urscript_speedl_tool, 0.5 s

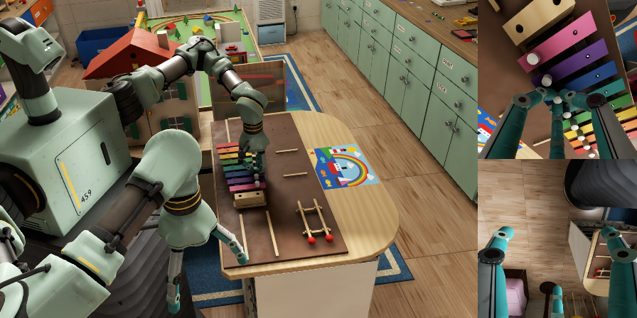R -118 565 464, 0 100 0, 35 0 94, 142, tips 0 -82 147, 71 41 147, -71 41 147. L -5 801 1041, 0 100 0, -100 0 -9, 7, tips 0 12 145, 10 -5 145, -9 -6 145. Base. Camera 863, -4 59 81, 100 7 0

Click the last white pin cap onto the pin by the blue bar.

speedl(in_tool([-0.002, 0.002, 0.000, 0.00, 0.00, 0.00]), a=5) # right
rq_move(0) # right
set_thumb([0.000, 0.000, 0.000]) # right
set_index([0.000, 0.000, 0.000]) # right
set_middle([0.000, 0.000, 0.000]) # right
speedl(in_tool([0.001, -0.002, -0.021, 0.00, 0.00, 0.00]), a=5) # left
rq_move(234) # left
set_thumb([0.000, 0.040, 0.021]) # left
set_index([0.053, -0.029, 0.035]) # left
set_middle([-0.053, -0.033, 0.037]) # left
set_base([0.000, 0.000, 0.000])
